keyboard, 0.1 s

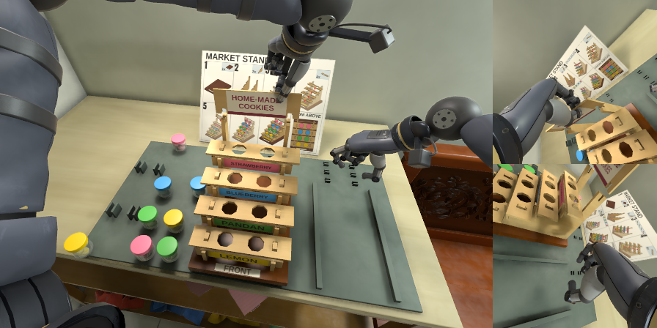R 254 435 389, 0 100 0, -80 0 60, 26, tips 16 19 107, 16 75 108, 6 43 74, -10 40 66, -21 39 60. L 74 262 455, -24 97 4, -14 1 -99, 0, tips 15 -39 124, 23 -52 126, 6 -53 125, -10 -43 55, -22 -42 51. Base. Head 22 46. Camera 1375, 0 72 69, 100 0 0

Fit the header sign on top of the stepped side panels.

L> f1 s1 i1 q1
